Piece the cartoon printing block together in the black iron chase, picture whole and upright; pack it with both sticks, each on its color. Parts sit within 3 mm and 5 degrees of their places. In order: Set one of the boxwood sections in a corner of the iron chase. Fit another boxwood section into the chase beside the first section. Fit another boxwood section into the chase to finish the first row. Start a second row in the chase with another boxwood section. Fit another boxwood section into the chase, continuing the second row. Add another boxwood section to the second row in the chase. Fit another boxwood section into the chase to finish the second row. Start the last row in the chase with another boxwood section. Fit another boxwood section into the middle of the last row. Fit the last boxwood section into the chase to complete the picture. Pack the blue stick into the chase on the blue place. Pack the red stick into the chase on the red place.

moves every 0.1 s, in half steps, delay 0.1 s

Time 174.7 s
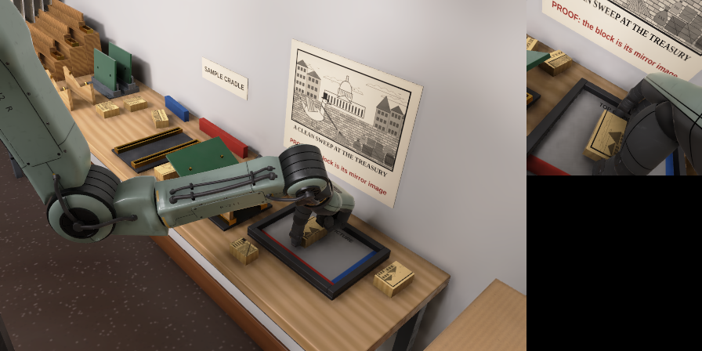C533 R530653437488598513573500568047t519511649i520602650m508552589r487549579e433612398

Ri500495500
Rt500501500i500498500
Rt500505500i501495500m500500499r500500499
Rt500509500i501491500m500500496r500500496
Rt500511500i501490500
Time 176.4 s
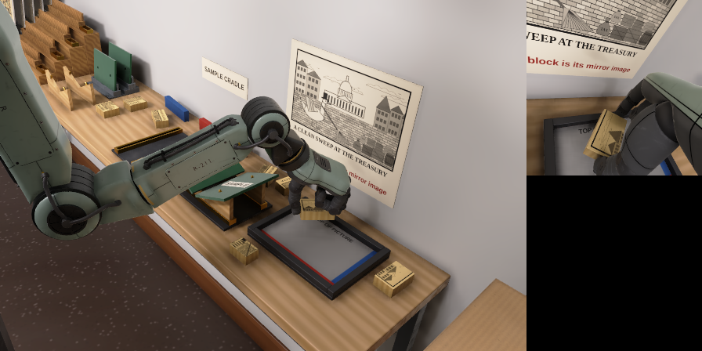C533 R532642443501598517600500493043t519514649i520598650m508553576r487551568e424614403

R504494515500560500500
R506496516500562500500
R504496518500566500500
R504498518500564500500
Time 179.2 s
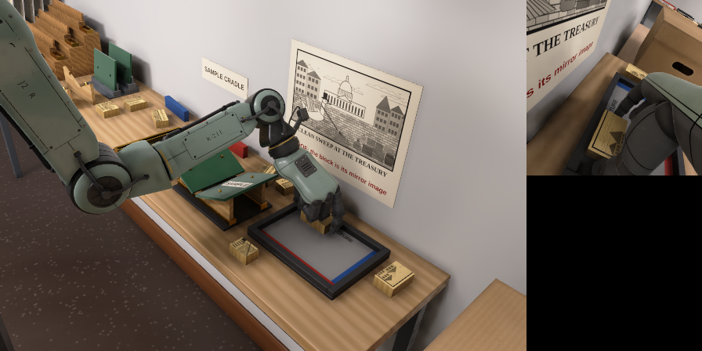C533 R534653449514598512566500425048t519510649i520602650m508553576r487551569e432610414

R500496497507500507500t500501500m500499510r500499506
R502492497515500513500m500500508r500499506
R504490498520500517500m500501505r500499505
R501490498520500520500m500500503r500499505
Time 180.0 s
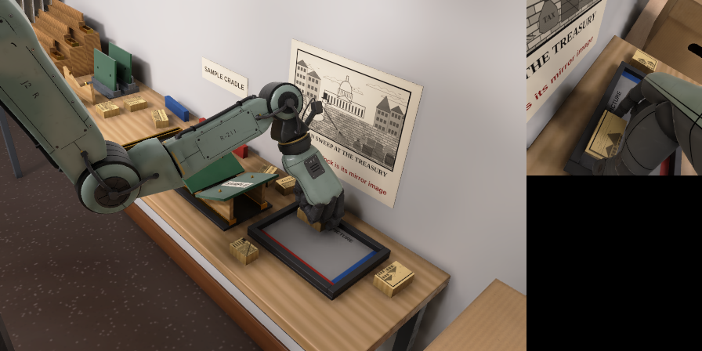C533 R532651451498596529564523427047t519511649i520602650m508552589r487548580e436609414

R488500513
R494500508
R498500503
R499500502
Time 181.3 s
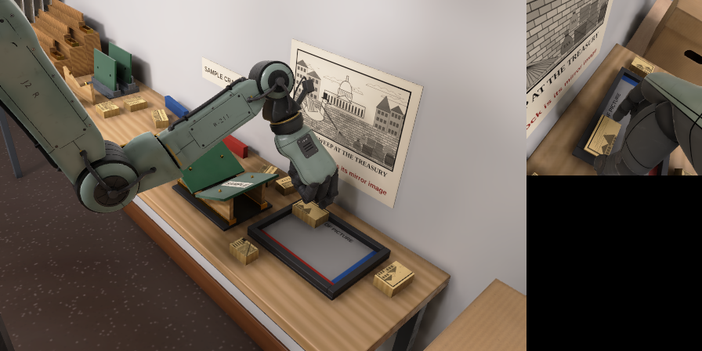C533 R527636456501595532570523432041t520515649i519599650m508552589r487549579e434610414

R440416546511472485500
R429426550505464489500
R422438557500456493500
R414456561492450497500
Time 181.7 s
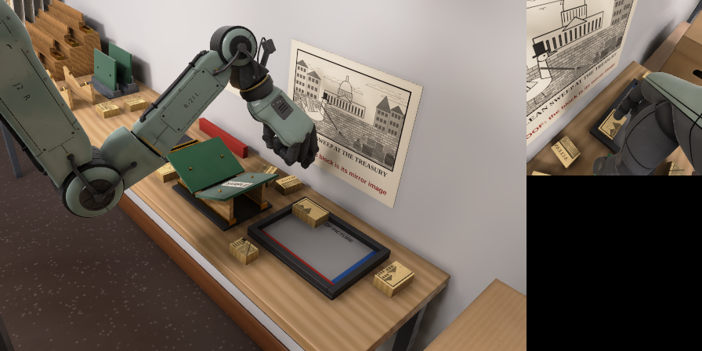C533 R512620467500593536587518454043t520513649i519599650m508552589r487548580e427612413

R407474564484446498500
R399488565476442500500
R393496563471440499500
R391500559471438496500
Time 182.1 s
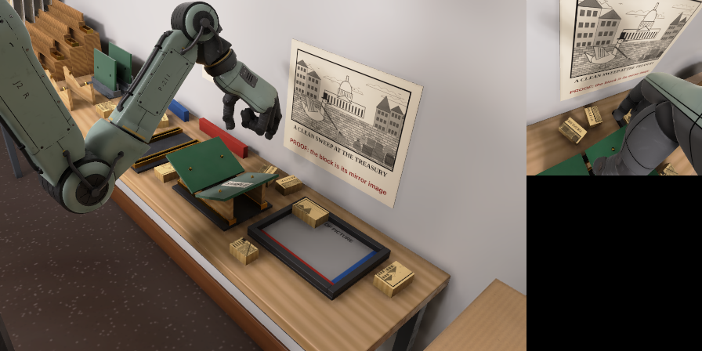C533 R490616480490598517599511492044t520513649i519599650m508552589r487548580e422612417

R388506553469438492500
R387518547468440487500
R391534542467444484500
R397556537466448483500
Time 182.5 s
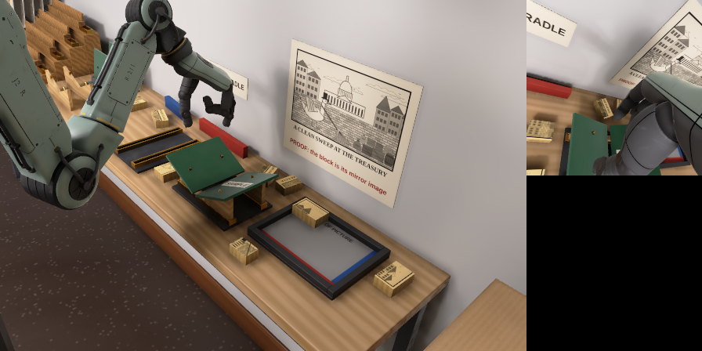C533 R466620489499599490594504533044t520513649i519599650m508552589r487548580e413613417

R406574531466454478500
R420584522471460479500
R435586515477468481500
R453574511485478487500
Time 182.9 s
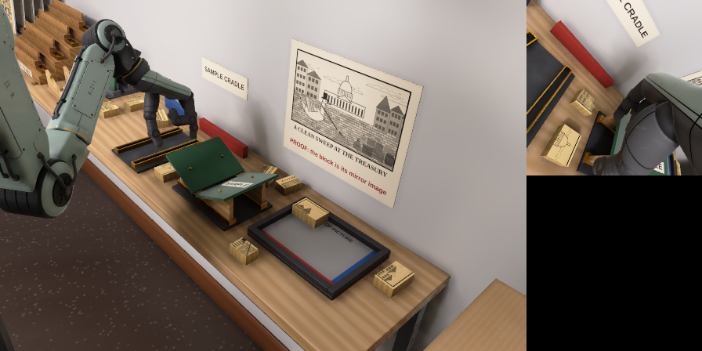C533 R449637493522593470580501560044t520513649i519599650m508552589r487548580e406615411

R471554506491486491500
R486530502
R498510499500498500500
hold
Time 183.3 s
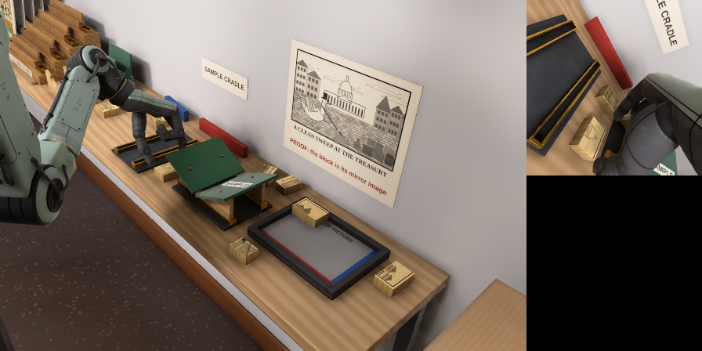C533 R445644494528590467576500565044t520513649i519599650m508552589r487548580e405615408

R500500500
hold
hold
R502516501
R503532500500502500500
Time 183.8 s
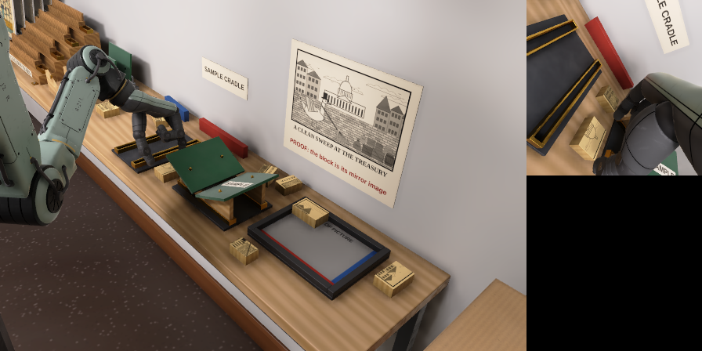C533 R446646494527591468576500565044t520513649i519599650m508552589r487548580e405615407

R503540500
R501538498
R500530500
R500522500t500502500i500498500
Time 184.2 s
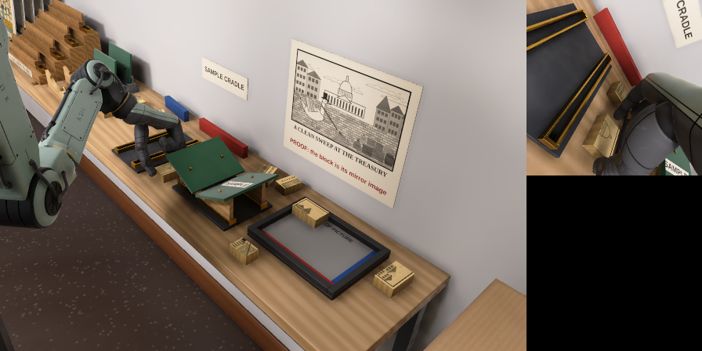C533 R446653494527590467577500564044t520513649i519599650m508552589r487548580e405615406

R500512500t500505500i500495500
R500506500
Rt500505500i500495500
Rt500504500i500495500
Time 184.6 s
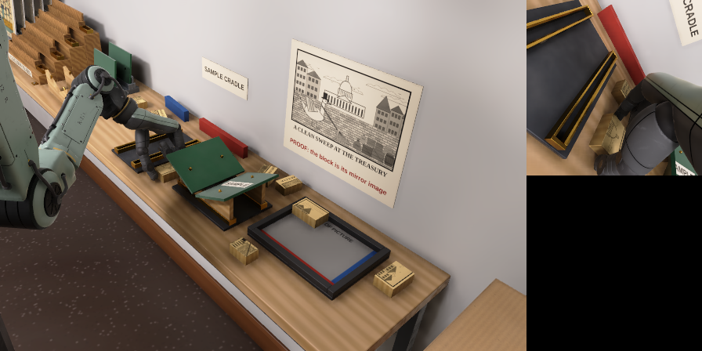C533 R446655494527591467577500564036t520518649i520595650m508552589r487548580e405615406

Rt500504500i500495500
Rt500504500i500495500
Rt500501500i500498500
Rt501505499i501494499m500500498r500500498
Rt500509499i501491499m500500496r500500496
Rt500510499i501491499
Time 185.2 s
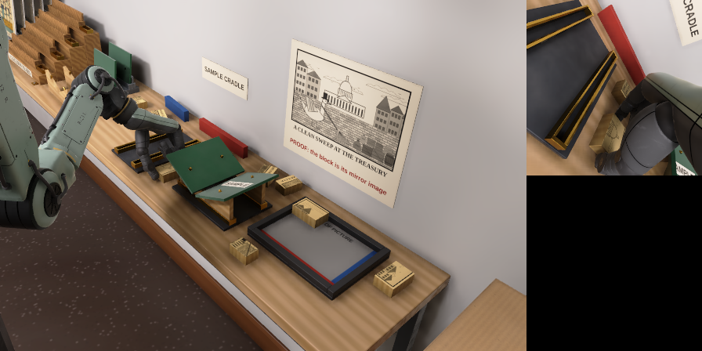C533 R446655494527591467577500564032t520520648i520591650m508552588r487548578e405615405

R500496500t500511499i501490499m500500496r500500496
R500480500i501489499m500500496r500500497
R500460500m500500496r500500497
R500440500m500500496r500501497
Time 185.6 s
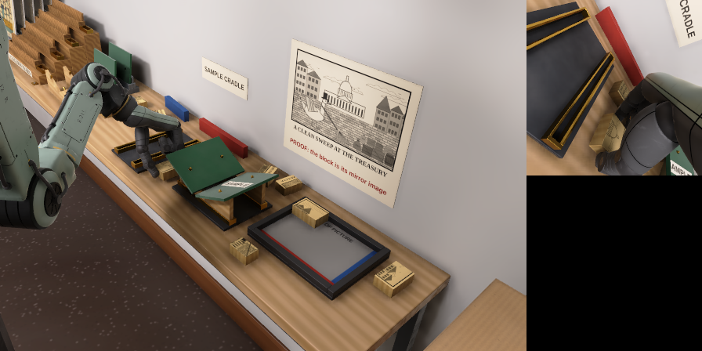C533 R446651494527591467577500564032t519521649i519590650m508552582r487548574e405615406

R500424500
R500416500m500500496r500501497
R503416500
R509424494502496501500m500501497r500501497
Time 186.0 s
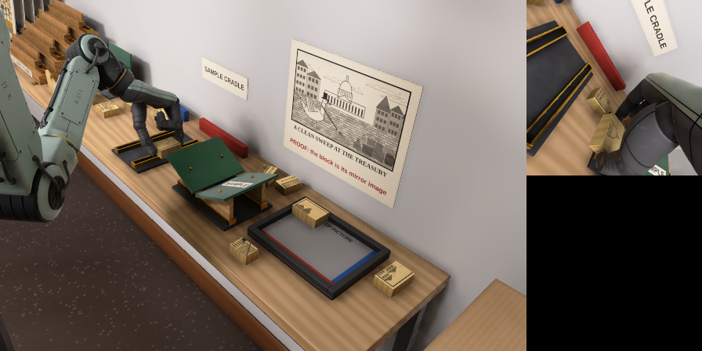C533 R446633494527591468577500564032t519520649i519590650m508552578r487550570e405615411

R521434488500492503500
R547454472500482503500
R569474459500472503500m500501499r500502499
R579492451497466500500
